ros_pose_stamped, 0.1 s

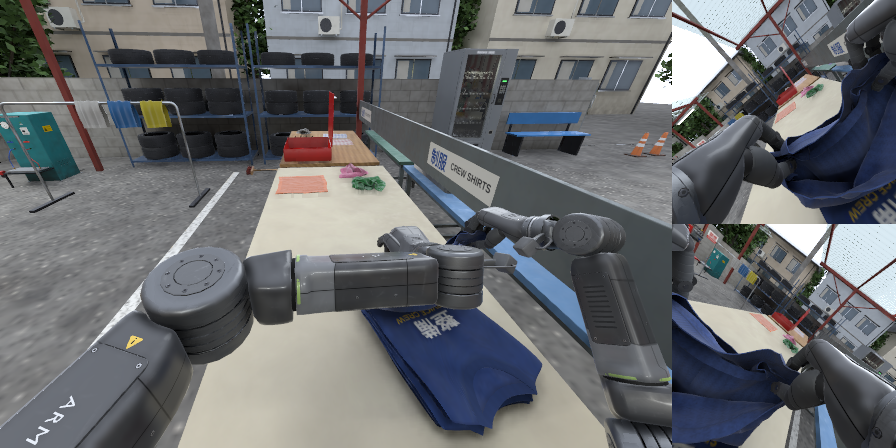R 618 -377 1041, 46 16 -87, 82 28 49, 2, tips 21 38 124, 21 56 127, 8 54 126, -11 44 119, -28 49 109. L 559 -192 1040, 49 3 -87, -87 -5 -49, 4, tips 19 -37 124, 22 -57 127, 9 -54 126, -13 -48 122, -27 -86 110. Base. Head -5 25. Camera 118 -12 1381, 87 -8 -48, -9 -100 0
right_pose: {position: {x: 0.6182, y: -0.3768, z: 1.0415}, orientation: {x: 0.562, y: 0.787, z: 0.206, w: 0.148}}
right_gripper: {position: 0.0016}
right_thumb: {thumb_x: 0.0210, thumb_y: 0.0382, thumb_z: 0.1238}
right_index: {index_x: 0.0212, index_y: 0.0562, index_z: 0.1272}
right_middle: {middle_x: 0.0083, middle_y: 0.0535, middle_z: 0.1256}
right_ring: {ring_x: -0.0115, ring_y: 0.0439, ring_z: 0.1195}
right_little: {little_x: -0.0280, little_y: 0.0494, little_z: 0.1088}
left_pose: {position: {x: 0.5587, y: -0.1924, z: 1.0404}, orientation: {x: -0.702, y: 0.665, z: -0.175, w: 0.184}}
left_gripper: {position: 0.0035}
left_thumb: {thumb_x: 0.0192, thumb_y: -0.0368, thumb_z: 0.1236}
left_index: {index_x: 0.0216, index_y: -0.0565, index_z: 0.1270}
left_middle: {middle_x: 0.0091, middle_y: -0.0542, middle_z: 0.1261}
left_ring: {ring_x: -0.0130, ring_y: -0.0480, ring_z: 0.1218}
left_little: {little_x: -0.0273, little_y: -0.0860, little_z: 0.1099}
base: {forward: 0.0000, left: 0.0000, turn_left: 0.000}
head: {pan: -0.086, tilt: 0.437}

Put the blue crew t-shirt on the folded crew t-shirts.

right_pose: {position: {x: 0.6059, y: -0.3810, z: 1.0300}, orientation: {x: 0.570, y: 0.783, z: 0.204, w: 0.146}}
right_gripper: {position: 0.0000}
right_thumb: {thumb_x: 0.0223, thumb_y: 0.0805, thumb_z: 0.0987}
right_index: {index_x: 0.0183, index_y: 0.0232, index_z: 0.1112}
right_middle: {middle_x: 0.0047, middle_y: 0.0409, middle_z: 0.1187}
right_ring: {ring_x: -0.0113, ring_y: 0.0431, ring_z: 0.1191}
right_little: {little_x: -0.0279, little_y: 0.0494, little_z: 0.1088}
left_pose: {position: {x: 0.5458, y: -0.1962, z: 1.0288}, orientation: {x: -0.700, y: 0.669, z: -0.171, w: 0.183}}
left_gripper: {position: 0.0000}
left_thumb: {thumb_x: 0.0219, thumb_y: -0.0780, thumb_z: 0.0995}
left_index: {index_x: 0.0186, index_y: -0.0264, index_z: 0.1116}
left_middle: {middle_x: 0.0053, middle_y: -0.0399, middle_z: 0.1184}
left_ring: {ring_x: -0.0126, ring_y: -0.0481, ring_z: 0.1221}
left_little: {little_x: -0.0269, little_y: -0.0859, little_z: 0.1099}
base: {forward: 0.0000, left: -0.0001, turn_left: 0.000}
